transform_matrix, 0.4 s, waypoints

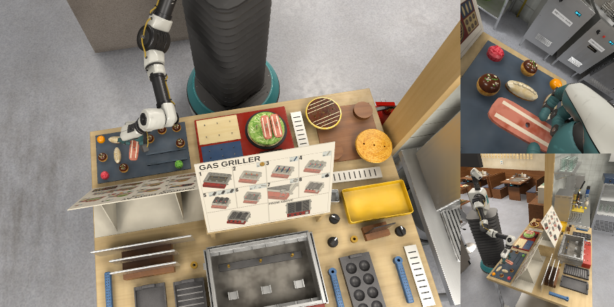R 278 -712 51, 0 0 -100, -66 -75 0, 18, tips 17 24 107, 17 70 108, 6 45 63, -10 41 56, -22 41 51. Base. Camera 1029 -799 1538, -30 22 -93, 63 78 -2
matrix: 0.749 -0.663 0.004 0.278 -0.663 -0.749 0.001 -0.712 0.002 -0.003 -1.000 0.051; gripper: 0.018; thumb: 0.017 0.024 0.107; index: 0.017 0.070 0.108; middle: 0.006 0.045 0.063; ring: -0.010 0.041 0.056; little: -0.022 0.041 0.051
base: 0.000 0.000 0.000

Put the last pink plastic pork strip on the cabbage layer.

matrix: 0.826 -0.564 -0.022 0.291 -0.559 -0.823 0.102 -0.694 -0.076 -0.072 -0.995 0.056; gripper: 0.004; thumb: 0.018 0.034 0.103; index: 0.019 0.059 0.104; ring: -0.010 0.043 0.055; little: -0.021 0.041 0.052
